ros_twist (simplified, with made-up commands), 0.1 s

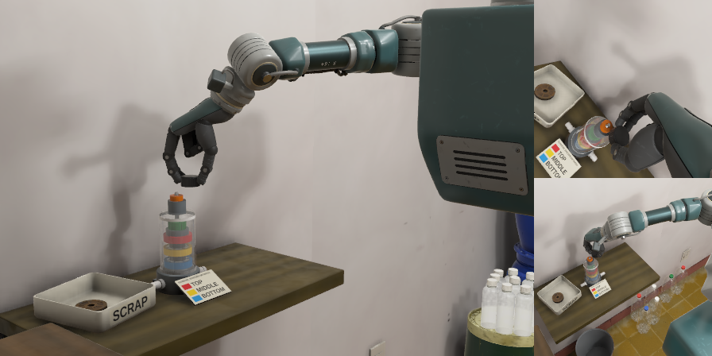R 582 69 194, 3 0 -100, 91 40 3, 24, tips 14 28 124, 24 67 125, 6 68 125, -10 43 56, -22 42 51. Base. Camera -334 798 412, 70 -69 -19, -70 -71 0

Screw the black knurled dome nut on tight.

twist: {linear: {x: 0.018, y: 0.045, z: 0.016}, angular: {x: -0.02, y: 0.02, z: 0.70}}
gripper: {position: 0.010}
thumb: {thumb_x: 0.000, thumb_y: 0.000, thumb_z: 0.000}
index: {index_x: 0.000, index_y: 0.000, index_z: 0.000}
middle: {middle_x: 0.000, middle_y: 0.000, middle_z: 0.000}
ring: {ring_x: 0.000, ring_y: 0.000, ring_z: 0.000}
little: {little_x: 0.000, little_y: 0.000, little_z: 0.000}
cmd_vel: {linear: {x: 0.000, y: 0.000}, angular: {z: 0.00}}
